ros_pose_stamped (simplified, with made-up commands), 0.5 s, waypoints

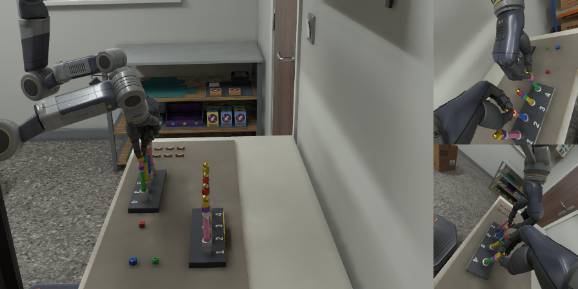R 411 -84 939, -1 0 -100, 5 100 0, 5, tips 16 37 124, 24 55 125, 6 58 125, -9 40 63, -21 40 57. L 410 28 939, -1 0 -100, -85 53 0, 4, tips 16 -38 124, 24 -54 125, 6 -58 125, -10 -40 62, -21 -39 56. Base. Camera 631 -1270 1462, -1 92 -39, 100 0 -3
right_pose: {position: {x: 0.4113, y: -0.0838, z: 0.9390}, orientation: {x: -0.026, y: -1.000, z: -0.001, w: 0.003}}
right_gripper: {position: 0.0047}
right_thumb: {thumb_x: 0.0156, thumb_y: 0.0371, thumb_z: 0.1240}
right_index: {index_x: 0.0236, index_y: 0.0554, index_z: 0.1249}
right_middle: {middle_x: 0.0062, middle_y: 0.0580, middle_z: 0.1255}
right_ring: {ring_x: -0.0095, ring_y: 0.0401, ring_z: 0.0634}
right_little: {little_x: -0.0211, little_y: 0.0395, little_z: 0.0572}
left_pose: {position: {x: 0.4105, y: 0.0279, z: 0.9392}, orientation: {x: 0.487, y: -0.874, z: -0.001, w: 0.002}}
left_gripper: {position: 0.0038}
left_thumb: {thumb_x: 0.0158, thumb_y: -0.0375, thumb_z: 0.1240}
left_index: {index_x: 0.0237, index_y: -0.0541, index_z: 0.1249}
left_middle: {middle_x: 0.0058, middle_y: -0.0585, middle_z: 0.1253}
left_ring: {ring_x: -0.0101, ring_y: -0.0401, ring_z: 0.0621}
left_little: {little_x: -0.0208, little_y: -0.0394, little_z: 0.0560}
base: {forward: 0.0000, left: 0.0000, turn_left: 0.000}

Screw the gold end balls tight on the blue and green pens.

right_pose: {position: {x: 0.4125, y: -0.0819, z: 0.9387}, orientation: {x: -0.470, y: -0.883, z: 0.001, w: 0.002}}
right_gripper: {position: 0.0000}
right_thumb: {thumb_x: 0.0164, thumb_y: 0.0498, thumb_z: 0.1196}
right_index: {index_x: 0.0226, index_y: 0.0499, index_z: 0.1229}
right_middle: {middle_x: 0.0056, middle_y: 0.0489, middle_z: 0.1214}
right_ring: {ring_x: -0.0094, ring_y: 0.0400, ring_z: 0.0591}
right_little: {little_x: -0.0203, little_y: 0.0396, little_z: 0.0543}
left_pose: {position: {x: 0.4118, y: 0.0287, z: 0.9390}, orientation: {x: 0.041, y: -0.999, z: -0.001, w: 0.001}}
left_gripper: {position: 0.0000}
left_thumb: {thumb_x: 0.0164, thumb_y: -0.0496, thumb_z: 0.1202}
left_index: {index_x: 0.0227, index_y: -0.0501, index_z: 0.1234}
left_middle: {middle_x: 0.0057, middle_y: -0.0505, middle_z: 0.1223}
left_ring: {ring_x: -0.0100, ring_y: -0.0414, ring_z: 0.0574}
left_little: {little_x: -0.0208, little_y: -0.0395, little_z: 0.0531}
base: {forward: -0.0001, left: 0.0002, turn_left: 0.000}
